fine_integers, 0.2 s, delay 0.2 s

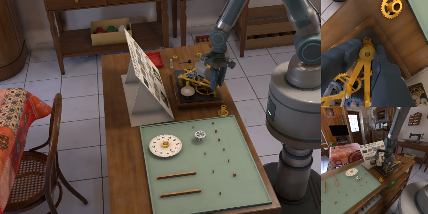R 420 -18 97, 7 7 -100, 71 70 10, 23. Base. Camera 555 1607 1242, 5 -79 -61, -100 -3 -5
41988,-1805,9698,11909,28610,1410,2291,0,0,0

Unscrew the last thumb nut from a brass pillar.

40907,-1511,9697,-1734,31353,1681,21,-2,5,0
